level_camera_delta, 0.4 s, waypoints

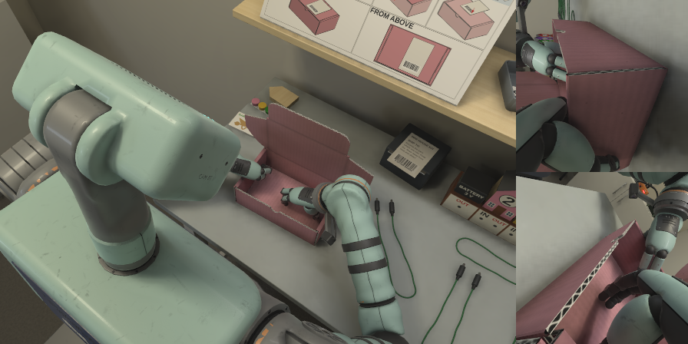R 104 838 450, 9 98 17, -85 -1 53, 64, tips 13 1 104, 18 77 105, 4 78 105. L 1 820 554, 28 74 61, -91 1 41, 8, tips 10 -28 104, 18 -48 104, 4 -50 105. Base. Camera 1653, 0 83 55, 100 0 0

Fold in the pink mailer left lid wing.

R502508501505499496501t500500500i500500500m500500500 L495464492496503503513t501508500i500492500m500492500 B500500500
